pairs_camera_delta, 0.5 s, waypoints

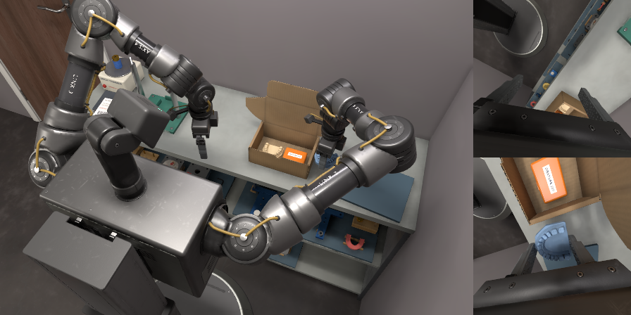R 294 1 1249, 4 60 80, 48 -71 51, 63. L -96 -55 1172, 4 60 80, 4 -80 60, 110. Base. Camera 1123, -4 -60 -80

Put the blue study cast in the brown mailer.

R: position x=-78 y=-52 z=+37 rotation rx=+0.5 ry=-3.5 rz=-4.4 grip=-13 | L: position x=+0 y=+0 z=+0 rotation rx=-2.2 ry=-36.4 rz=-48.2
